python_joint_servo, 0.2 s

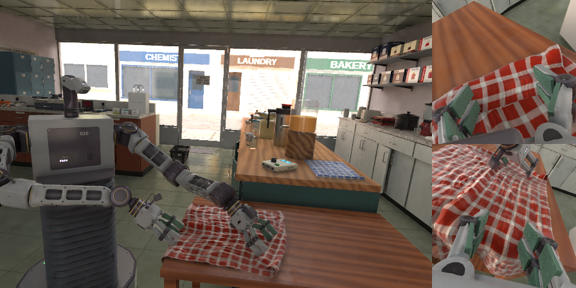R joints 76 8 -89 78 -133 33 35, 670 244 781, 52 67 -53, 79 -61 0, 60. L joints 54 30 -29 55 9 -53 38, 881 497 778, 73 37 -57, 45 -89 -1, 100. Torso joints 159. Camera 1437 -129 1295, -80 56 -21, 56 83 5
right.servo_j([1.318, 0.143, -1.561, 1.362, -2.330, 0.569, 0.618])
right.gripper.move(0.060)
left.servo_j([0.939, 0.515, -0.508, 0.966, 0.160, -0.932, 0.671])
left.gripper.move(0.100)
torso.move(0.159)

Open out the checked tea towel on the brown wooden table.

right.servo_j([1.317, 0.141, -1.566, 1.358, -2.326, 0.570, 0.614])
right.gripper.move(0.061)
left.servo_j([0.937, 0.514, -0.508, 0.966, 0.158, -0.930, 0.673])
